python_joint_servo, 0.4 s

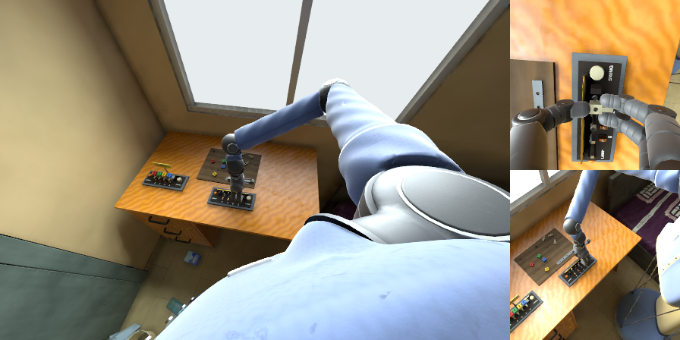R joints 74 43 -107 114 -69 -21 20, 569 -198 817, -2 1 -100, -76 65 3, 13, tips 0 -19 158, 15 17 160, -15 16 160. Torso joints 859. Base. Head -30 53. Camera 121 -44 1666, 52 -30 -80, -50 -87 0
arm.servo_j([1.286, 0.743, -1.872, 1.994, -1.196, -0.369, 0.343])
arm.gripper.move(0.013)
arm.move_thumb(0.000, -0.019, 0.158)
arm.move_index(0.015, 0.017, 0.160)
arm.move_middle(-0.015, 0.016, 0.160)
torso.move(0.859)
base.move(0.000, 0.000, 0.000)
head.move(-0.520, 0.920)

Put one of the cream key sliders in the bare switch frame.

arm.servo_j([1.279, 0.743, -1.873, 1.988, -1.188, -0.375, 0.336])
arm.gripper.move(0.000)
arm.move_thumb(0.000, -0.017, 0.157)
arm.move_index(0.015, 0.015, 0.159)
arm.move_middle(-0.015, 0.014, 0.159)
